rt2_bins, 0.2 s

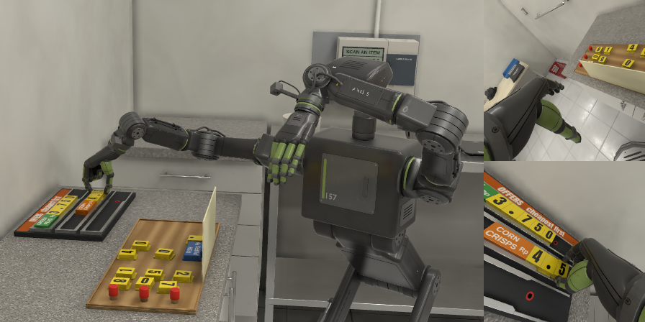R 339 -691 35, 0 1 -100, 46 -89 0, 19, tips 15 23 124, 16 68 125, 7 45 63, -10 42 56, -22 42 51. L 425 -9 238, 0 0 -100, -100 0 0, 96, tips 15 12 123, 21 -106 124, 4 -106 125, -13 -107 122, -28 -104 102. Base. Camera 1713 714 671, -81 -53 -27, -55 83 3

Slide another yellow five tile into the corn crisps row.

0 134 132 127 128 128 128 243 127 117 130 127 138 131 128 128 128 128 128 128 128 128 128 129 128 128 128 128 128 0 128 128 128 128 128 128 128 128 128 128 128 128 128 128 128 128 128 128
